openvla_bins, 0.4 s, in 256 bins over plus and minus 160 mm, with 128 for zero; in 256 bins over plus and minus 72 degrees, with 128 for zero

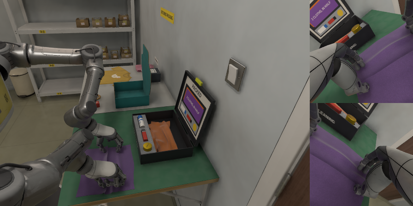R -173 318 770, 5 84 54, 98 -14 13, 39, tips 14 25 133, 26 80 136, 7 81 135, -11 43 71. L -208 221 922, 4 84 54, -98 14 -13, 43, tips 14 -22 134, 26 -81 135, 7 -81 135, -11 -43 72. Base. Camera 701, 2 -85 -53

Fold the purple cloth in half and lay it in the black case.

127 128 128 128 128 128 67 128 130 128 127 121 127 128 122 127 128 128 126 128 128 128 128 128 128 82 127 131 129 128 130 128 128 130 128 128 128 128 128 128 128
